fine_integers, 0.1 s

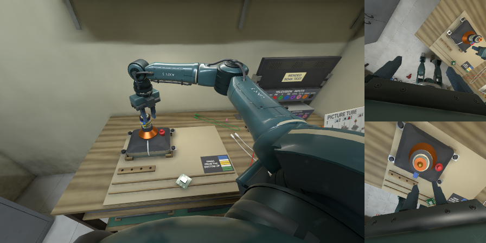R 551 -177 249, 2 0 -100, 18 -98 0, 33. L 500 181 564, 0 0 -100, 0 -100 0, 110. Base. Head -34 39. Camera 100 -49 582, 64 -44 -62, -57 -82 0
55119,-17724,24927,31263,2853,278,3349,49983,18127,56436,31400,19,11,11000,0,0,0,-6021,6744

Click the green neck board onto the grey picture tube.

50502,-18291,21847,31200,3394,179,3349,49973,18148,56445,31402,20,19,11000,9,14,0,-6008,6743
